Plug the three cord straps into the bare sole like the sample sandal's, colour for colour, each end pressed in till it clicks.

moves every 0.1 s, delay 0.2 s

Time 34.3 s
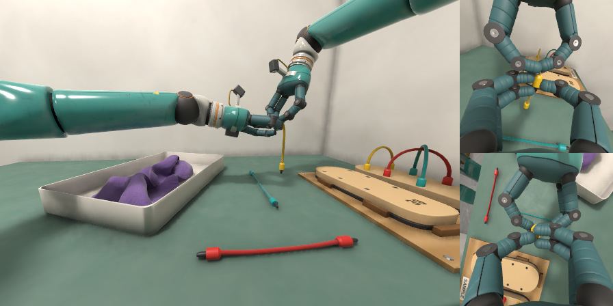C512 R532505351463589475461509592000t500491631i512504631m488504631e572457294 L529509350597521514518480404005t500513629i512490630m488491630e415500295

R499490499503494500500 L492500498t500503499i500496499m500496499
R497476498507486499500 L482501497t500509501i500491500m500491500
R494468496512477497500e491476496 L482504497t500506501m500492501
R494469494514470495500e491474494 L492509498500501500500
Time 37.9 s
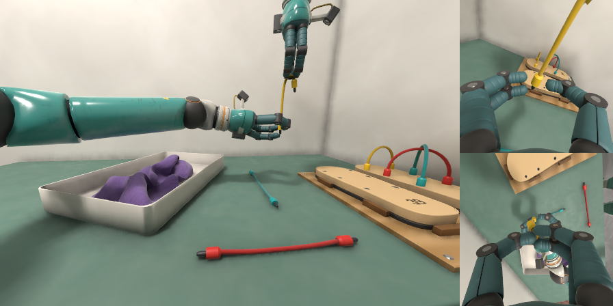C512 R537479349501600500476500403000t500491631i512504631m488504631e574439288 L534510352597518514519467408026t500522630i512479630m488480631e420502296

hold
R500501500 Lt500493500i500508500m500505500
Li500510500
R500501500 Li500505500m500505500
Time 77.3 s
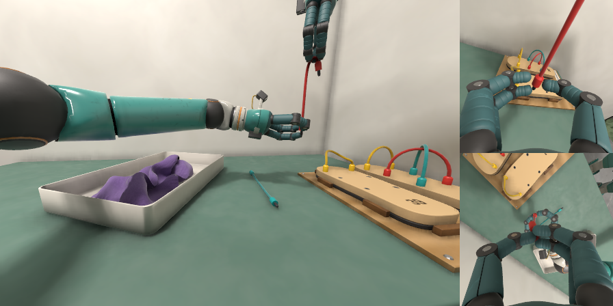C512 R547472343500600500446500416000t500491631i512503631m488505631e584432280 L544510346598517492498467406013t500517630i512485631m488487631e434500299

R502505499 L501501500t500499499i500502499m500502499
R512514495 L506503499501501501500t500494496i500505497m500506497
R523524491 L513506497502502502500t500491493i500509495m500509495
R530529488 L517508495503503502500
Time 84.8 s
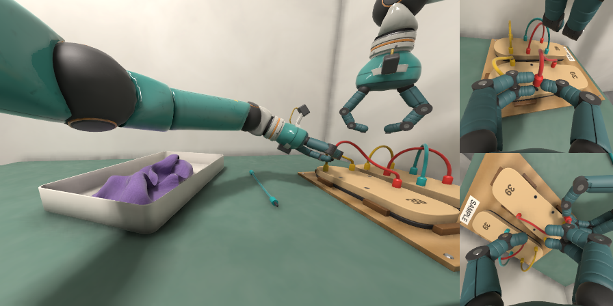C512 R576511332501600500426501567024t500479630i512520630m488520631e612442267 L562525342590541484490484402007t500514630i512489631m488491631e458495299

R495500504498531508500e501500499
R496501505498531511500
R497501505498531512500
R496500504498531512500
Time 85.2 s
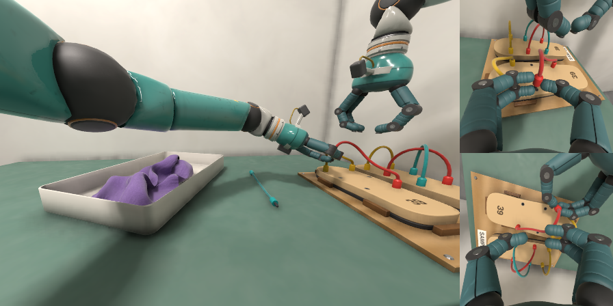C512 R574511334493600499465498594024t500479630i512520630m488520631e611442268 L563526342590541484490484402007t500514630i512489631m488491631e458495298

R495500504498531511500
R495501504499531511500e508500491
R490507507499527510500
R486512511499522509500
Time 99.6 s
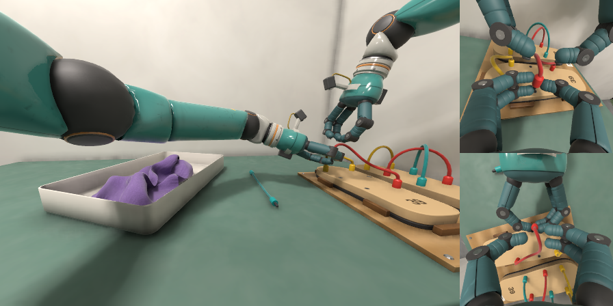C512 R565516341472596502507500600024t500479630i512519630m488520630e609448272 L563527342593534484491478403007t500513630i512489630m488489630e457499297

R499499501501487497500 Lt500498498
R500499500500493499500 L500500500
R500500500 Lt500497498i500503499m500503499
Lt500496498m500504498
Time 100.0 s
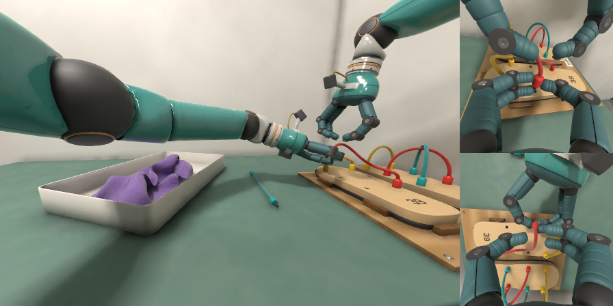C512 R565516342477597495476499597024t500479630i512519630m488520630e606449276 L563526342593534484491478403007t500514630i512489630m488489630e457499297

Lt500495498i500504498
hold
hold
R499504500501500499500 Lt500497499
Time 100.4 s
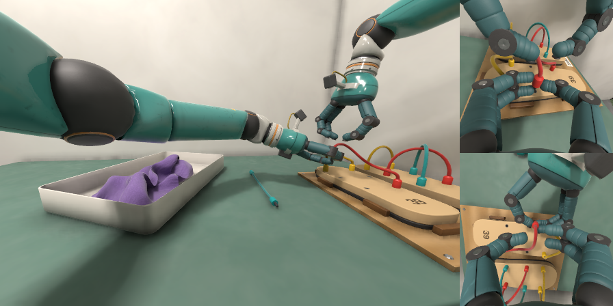C512 R565516342477597494474500597024t500479630i512519630m488520630e605449277 L563526342593534484491478403006t500513629i512490630m488490630e457499297

R498509500t500505500i500496500m500496500 Li500503499
R497511500 Lm500503499
R497511499t500505500i500495501m500496501 Lt500497499
R498508500t500503500i500495500m500496500 Lt500498499
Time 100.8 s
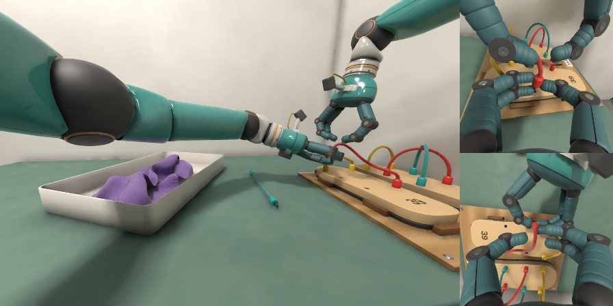C512 R564517342478597495474499597022t500480630i512519630m488519630e605449277 L563526342593534484491478403006t500513629i512490630m488490630e458499297

R499504500t500503500i500495500m500495500 Li500502499
R500501500t500503500i500495500m500495500 Lm500502499
Rt500503500i500495500m500495500 Lt500498499
Rt500504500i500495500m500495500
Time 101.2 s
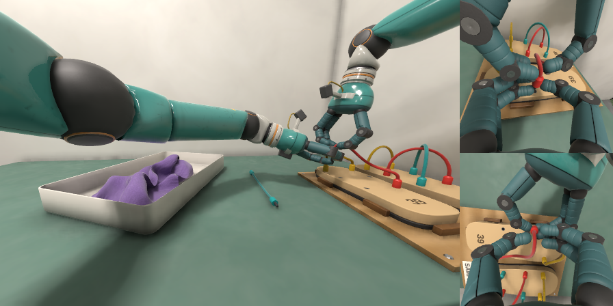C512 R563521342478597495474499597012t500485630i512513631m488514630e605451277 L563527342593534484491478403006t500513630i512490631m488490631e458499297

Rt500504500i500495500m500495500
Rt500504500i500495500m500495500
Rt500505499i500495500m500495500
Rt500505499i500495500m500495500
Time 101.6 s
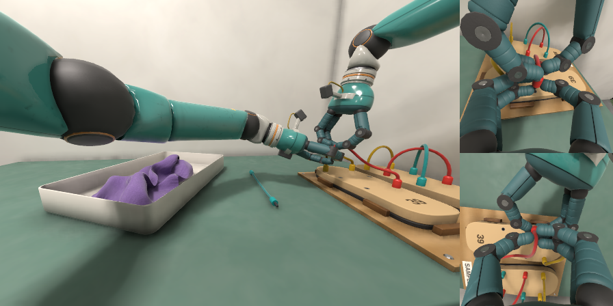C512 R563521342478597495474499597002t500489630i512508631m488508631e605451277 L563526342593534484491478403007t500513630i512489631m488490631e458499297

Rt500501499i500495500m500494499
Rt500502498i500499499m500497498
Rt500505497i500497498m500495497
Rt500509495i500496497m500494496
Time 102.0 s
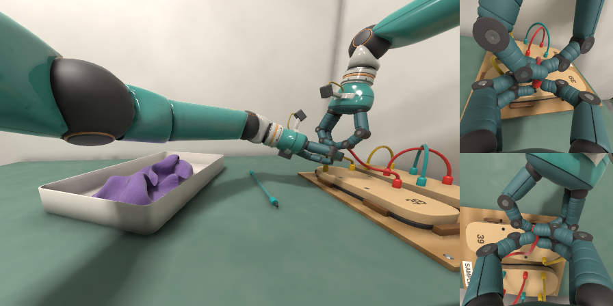C512 R563521342478597495474499597000t500490631i512503631m488506632e605451277 L563527342593534484491478403007t500513630i512489631m488490631e458499297

Rt500509495i500495497m500493496 Lt500499500i500502499m500501499
Li500501500m500501500
L499500500t500501500i500499500m500499500
Lt500503500i500498500m500497500
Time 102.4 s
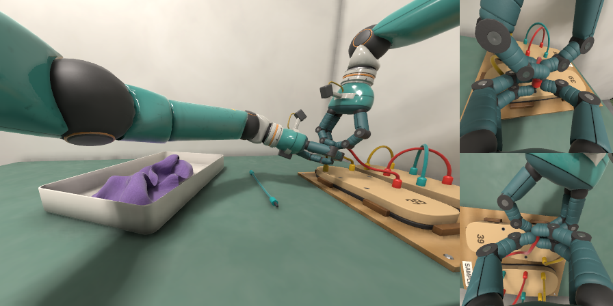C512 R563521342478597495474499597000t500491630i512501630m488506631e605451277 L563526342593534484491478403007t500513630i512489631m488490631e458499297

L497500501t500504500i500497500m500496500
L486498502t500505500i500495499m500494500
R500502500501501499500e499496499 L476498501501500502500t500505499i500493499m500492500e472496506
R503508497501504495500 L475502494502500507500t500504500
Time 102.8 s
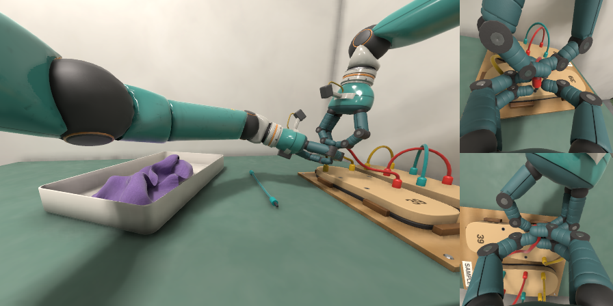C512 R563521342478597495474499597000t500493629i512499629m488505631e605451277 L563526342593534484491478403011t500516630i512487631m488488631e457499298

R506513494501508491500 L480505487502500511500
R511513491501511487500 L487507487501501511500t500501500
R513507490502511486500 L493505491501501508500
R510503492502508489500 L497503495
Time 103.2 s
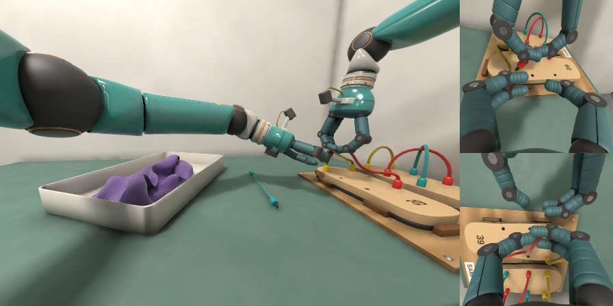C512 R565524341485599497480500598000t500493629i512499629m488505631e605450277 L553528339589542485494479402023t500521630i512480630m488480631e444496300

R506502495501505494500
hold
R501500500500501499500
hold
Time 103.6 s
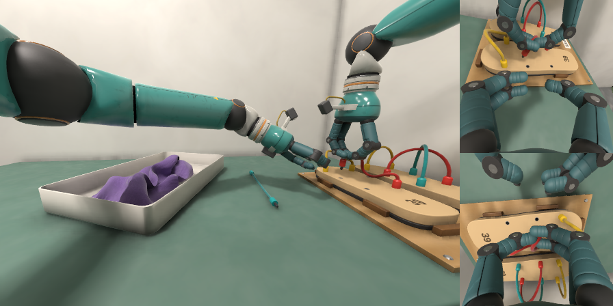C512 R569526337500600501492499600000t500493629i512499629m488505631e605446275 L551529337586549485494480402024t500521629i512480630m488480631e442493301

hold
hold
hold
R497502496
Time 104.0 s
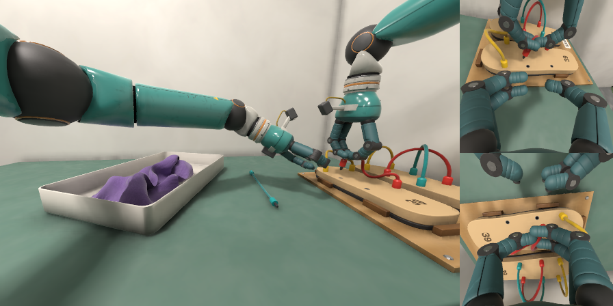C512 R570526337501600501493499600000t500493629i512499629m488505631e605446275 L551529337586549485494480402024t500521629i512480630m488480631e442493301

R495505493
R495506492
R495506493
R498506496
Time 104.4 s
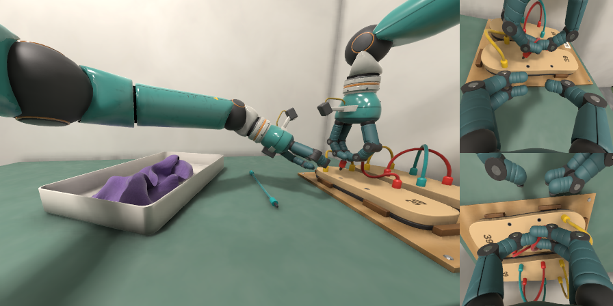C512 R569527336501600501493499600000t500493629i512499629m488505631e605446275 L551529337586549485494480402024t500521629i512480630m488480631e442493301

R502506499
R503506501
R502505501
R500504501
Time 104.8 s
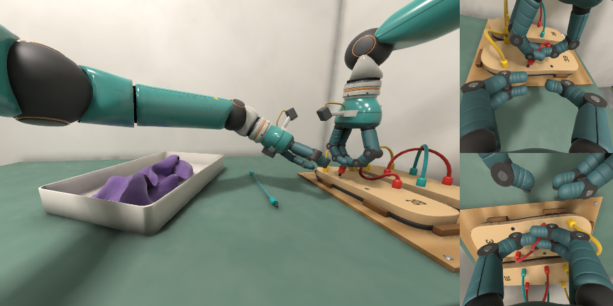C512 R568530334501600501493499600000t500493629i512499629m488505631e606447275 L551529337586549485494480402024t500521629i512480630m488480631e442493301

R500502502e498499502
R499502504e496498503
R499502505 L500500500
R499503503
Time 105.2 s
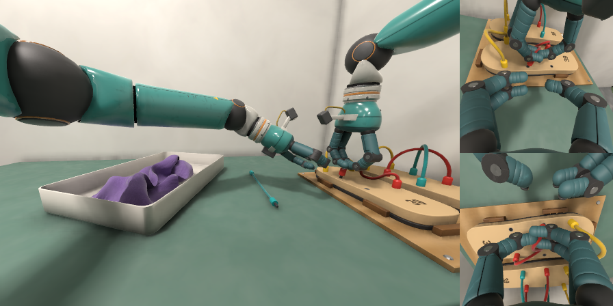C512 R568531335501600501493499600000t500493629i512498628m488505631e606447275 L551529337586549485494480402024t500521629i512480630m488480631e442493301

R500504501
hold
hold
hold
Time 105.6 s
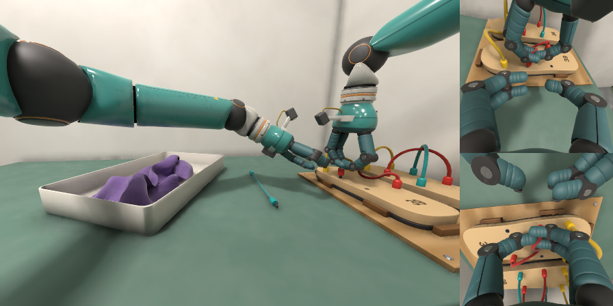C512 R568532336500600501493499600000t500493629i512498628m488505631e604448276 L551529337586549485494480402024t500521629i512480630m488480631e442493301

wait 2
R500505500
R499508500
R499510500
R500511500
R500510500
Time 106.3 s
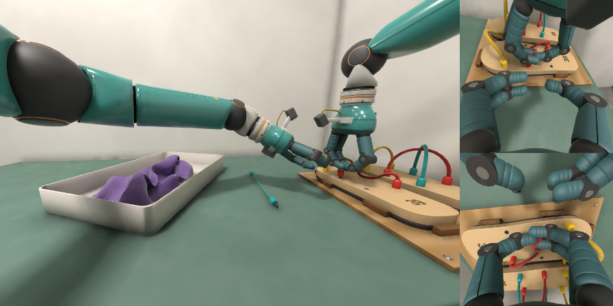C512 R567533336500600501493499600000t500493628i512498628m488505631e604448277 L551529337586549485494480402024t500521629i512480630m488480631e442493301

R500512500
R500514499
R500514500
R500513499t500503499i500502502m500496499
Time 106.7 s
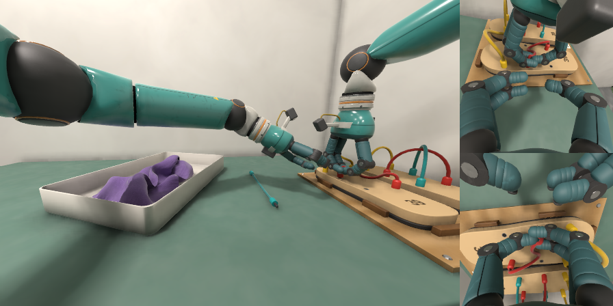C512 R567536336501600501493499600000t500494628i512497627m488504629e604449278 L551529337586549485494480402024t500521629i512480630m488480631e442493301

Rt500502500i500503503m500498500
Rm500498501
hold
hold
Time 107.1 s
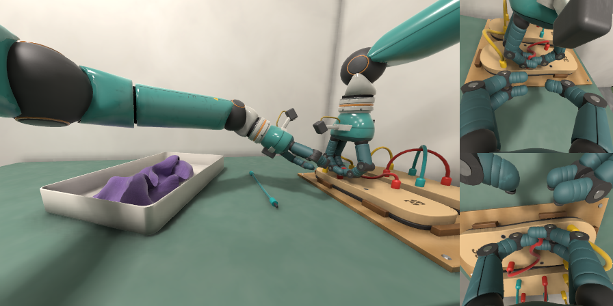C512 R568536337500600502493498600000t500493627i512497626m488503628e604450278 L551529337586549485494480402024t500521629i512480630m488480631e442493301

R500501500 L493479503500500501500
R500492500 L486461503501500505500
R499490500t500498501i500508504m500502501 L485463499503501515500
R499492500t500491502i500515503m500510501 L487481493505500526500
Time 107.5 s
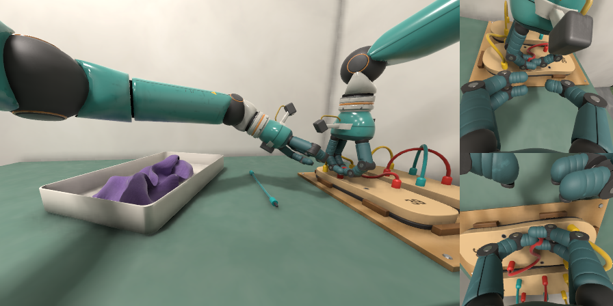C512 R567535336501600501493499600000t500493628i512498627m488503629e604450277 L549523337586550485495480402024t500521629i512480630m488480631e440491302

R501496499t500486501i500519502m500516501 L488493492504494530500
R501494500t500487501i500517501m500515500 L488499492501487529500
R500480500t500493500i500510500m500509500e499489496 L488501492499480526500e517449493
R500463500e499482493 L488500491499476523500e511470494
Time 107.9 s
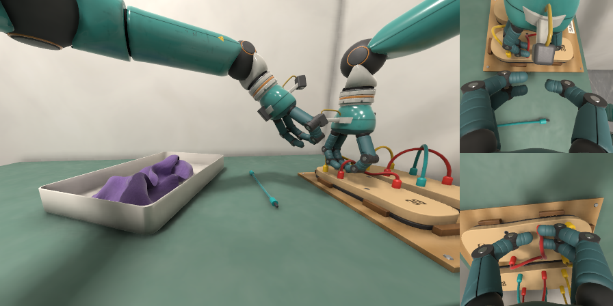C512 R567533336501600501493499600013t500484630i512513630m488514631e604449277 L543516335563577492506485401024t500521629i512480630m488480631e440469303

R501455499500501500500e500481491 L489499491498474521500e522460488
R502455499499502500500e501483490 L489501492497472519500
R505454498500503500500e501483490 L490496494496470514500
R508457497499505500500e501485490 L489502492493468509500
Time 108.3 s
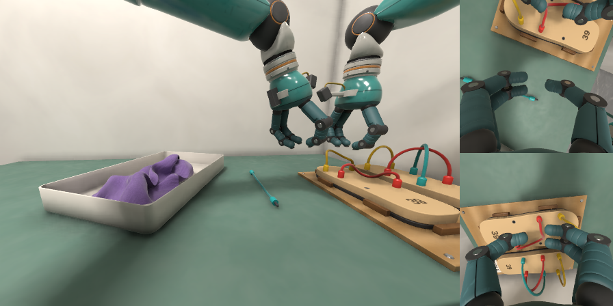C512 R568517336501600501494499600024t500479630i512520630m488520631e605442274 L537516332534594507545490411024t500521629i512480630m488480631e448451300

R509455498499507500500 L489500493493467506500
R509457497499507500500 L490500493493468505500
R508467497500505500500 L491500493493468506500
R506480498500504500500 L491500494493467506500
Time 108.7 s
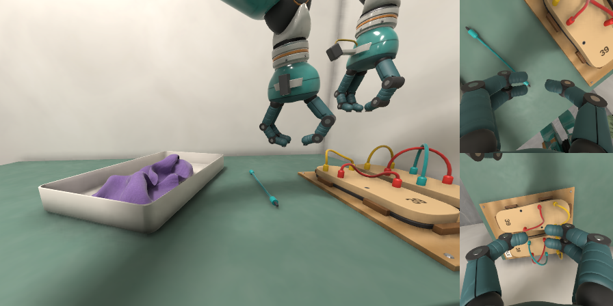C512 R571497335500600500502500600024t500479630i512520630m488520631e605435270 L532516329517598510581491442024t500521629i512480630m488480631e455440296

R503491500 L491500494493468505500
L489502494493468505500
R500500500 L489510494494468505500e507498497
L489521494495469504500e507500498
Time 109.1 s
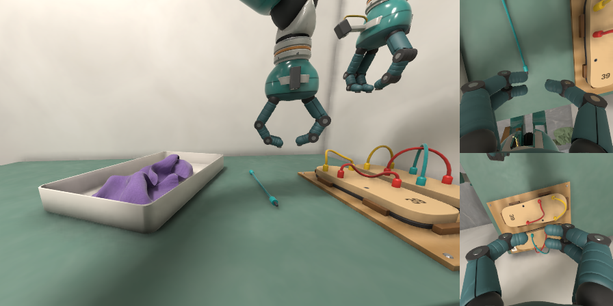C512 R573489334500600500507500600024t500479630i512520630m488520631e605433267 L527516326506600505599495487024t500521629i512480630m488480631e458437294

L490536494497473502500e505507502
L492545495499479501500e503515506
L494539496499486501500e503515506
L496526498500491500500
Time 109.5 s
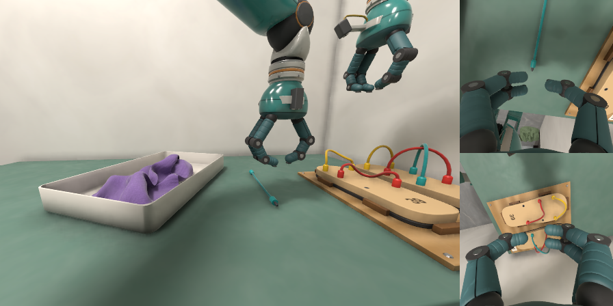C512 R573489334500600500507500600024t500479630i512520630m488520631e605432268 L523527323500600500596500530024t500521629i512480630m488480631e461438293

L498513498
L500503499
L500500500500500500500
hold
